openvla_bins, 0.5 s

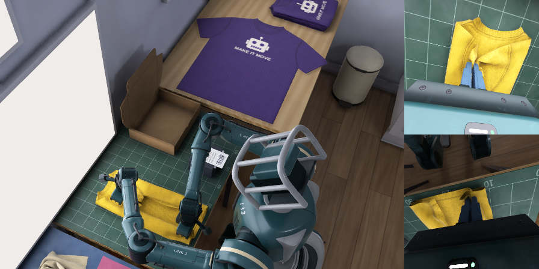R -56 378 1666, -6 60 80, -41 71 -57, 3. L -326 254 1730, -29 50 82, 40 -71 58, 4. Base. Camera 1579, 6 -61 -79

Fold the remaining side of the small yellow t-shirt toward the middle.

131 122 133 128 129 128 42 130 124 131 128 128 128 44 128 128 128
